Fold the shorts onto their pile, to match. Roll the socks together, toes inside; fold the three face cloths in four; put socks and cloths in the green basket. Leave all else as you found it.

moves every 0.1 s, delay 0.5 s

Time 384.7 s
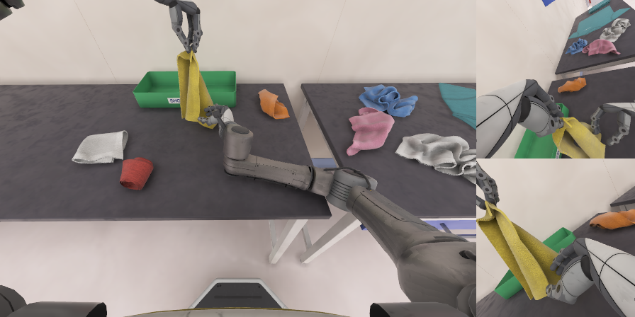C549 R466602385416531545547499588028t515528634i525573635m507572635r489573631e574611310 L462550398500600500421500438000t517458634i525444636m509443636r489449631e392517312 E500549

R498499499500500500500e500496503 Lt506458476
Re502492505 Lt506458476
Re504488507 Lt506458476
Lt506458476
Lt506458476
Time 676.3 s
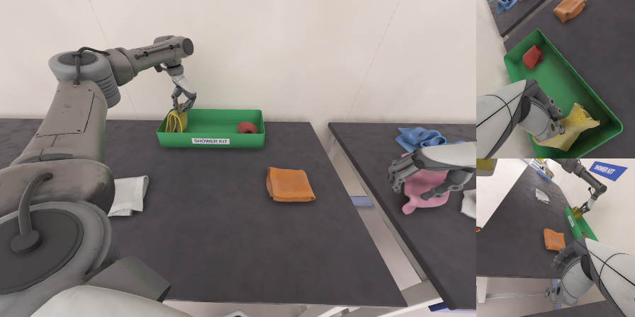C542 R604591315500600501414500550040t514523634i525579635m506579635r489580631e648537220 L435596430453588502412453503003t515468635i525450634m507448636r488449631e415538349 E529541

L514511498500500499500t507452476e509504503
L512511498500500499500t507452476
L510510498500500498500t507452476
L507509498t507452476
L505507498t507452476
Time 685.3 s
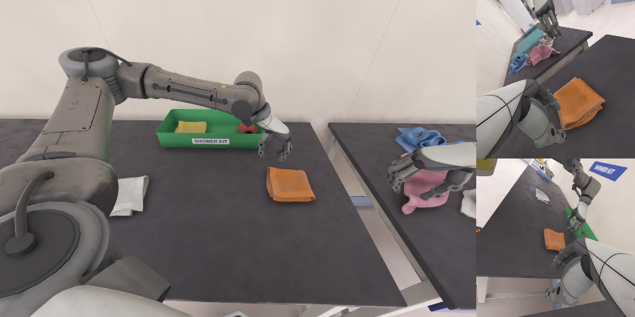C542 R604591315500600501414500550040t514523634i525579635m506579635r489580631e648537221 L527602359490599501401490503040t514478634i525421636m507421635r488420631e419537350 E529541

L534517484501500501500
L524520488e531512503
L513522493500500500500
L504521496
L500518498
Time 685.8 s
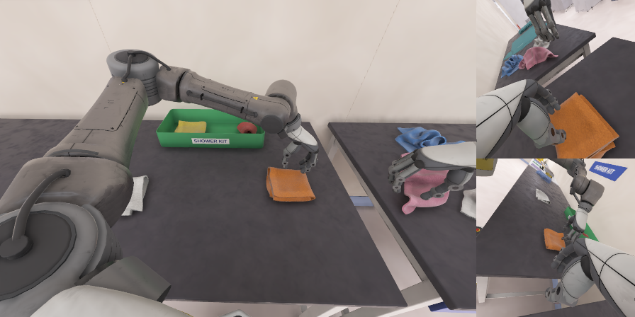C542 R603591315500600501414500550040t514523634i525579635m506579635r489580631e648537220 L546607350486599501401486503040t514478634i525421636m507421635r488420631e439539356 E529541

L499510499
hold
hold
hold
hold
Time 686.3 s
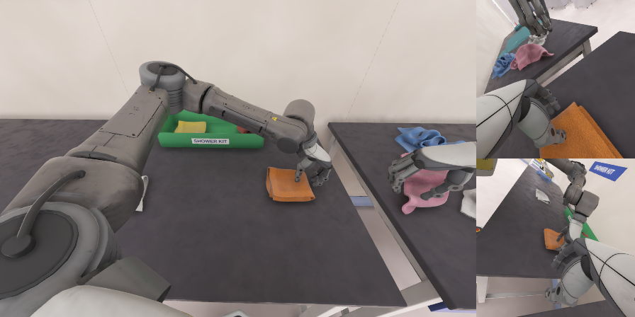C542 R603591315500600501414500550040t514523634i525579635m506579635r489580631e648537220 L555618346484599501401484503041t514478634i525421636m507421635r488420631e452545357 E529541

hold
L499500500
L499501499
L499501499
hold
L499500500
L498501500
hold
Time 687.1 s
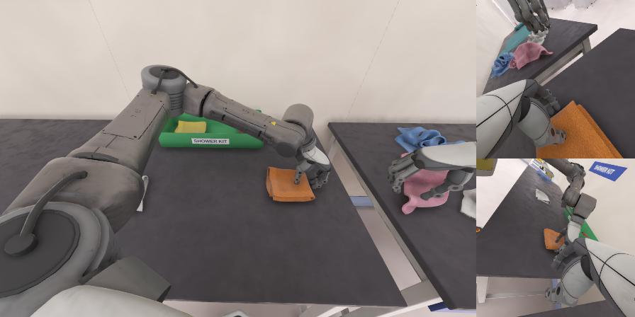C542 R603591315500600501414500550040t514523634i525579635m506579635r489580631e648537220 L555619346484599501401484503041t514478634i525421636m507421635r488420631e452547358 E529541

L499500499
L499500499
L499501499
hold
hold
L499500500
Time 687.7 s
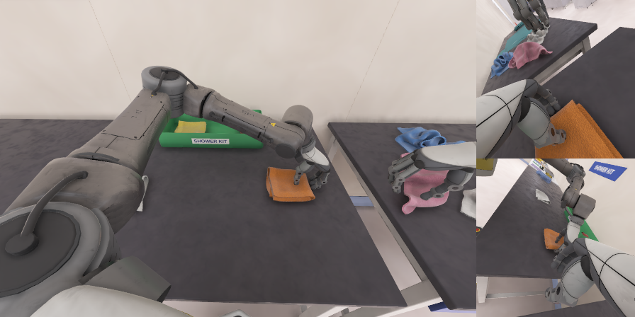C542 R603591315500600501414500550040t514523634i525579635m506579635r489580631e648537220 L555620346484599501401484503040t514478634i525421636m507421635r488420631e452548358 E529541

L498501499
hold
hold
hold
Lt501495500i500504500m500504500r500503500
Lt501494500i500506500m500505500r500505500
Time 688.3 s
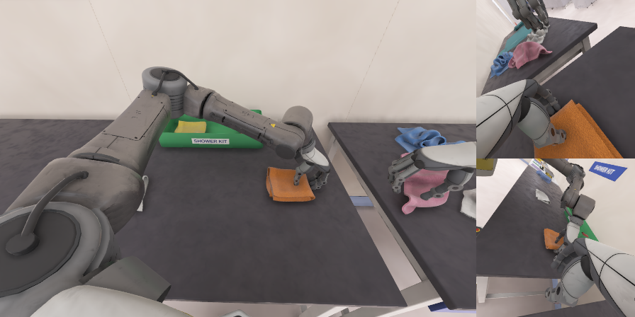C542 R603591315500600501414500550040t514523634i525579635m506579635r489580631e648537220 L555621346484599501401484503040t514478634i525421636m507421635r488420631e452548358 E529541

Lm500505500
L499500500t501495500i500506500m500505500r500505500
L499501500t501495500i500506500m500505500r500504500
Lt501495500i500506500m500505500r500504500
L499501499t501494500i500506500m500506500r500504500
Lt501494500i500506500m500506500r500504500
L499501499t501493499i500507499m500506499r500505500
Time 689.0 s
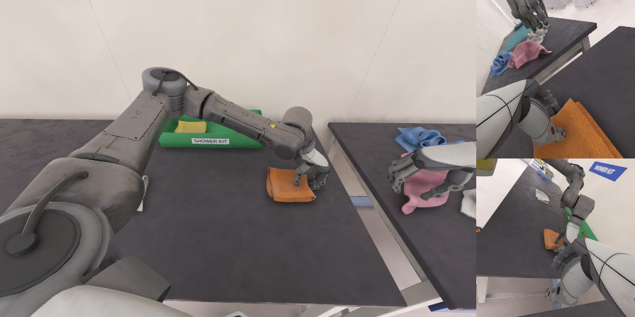C542 R603591315500600501414500550040t514523634i525579635m506579635r489580631e648537220 L555621346484599501401484503031t515474634i525426636m506425635r488424631e452548358 E529541

Lt501497499i500507499m500507499r500505500
L499501500i500507499m500507499r500505500
Lr500505500
Li500507499m500507499r500505500
L498502499i500507499m500507499r500505500
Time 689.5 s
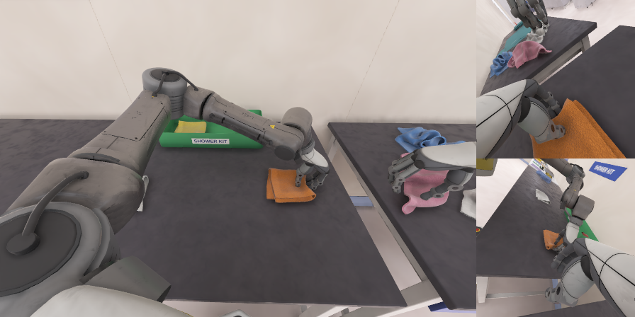C542 R603591315500600501414500550040t514523634i525579635m506579635r489580631e648537220 L555622346484599501401484503021t515470635i525433636m506432636r488430631e452549358 E529541

Lm500507499r500505500
Li499507499m500507499r500505500
Lt501493499i499504499m500503498r500506500
Lt503476494i497511496m499507496r500507500
Lt505460486i495519491m499512494
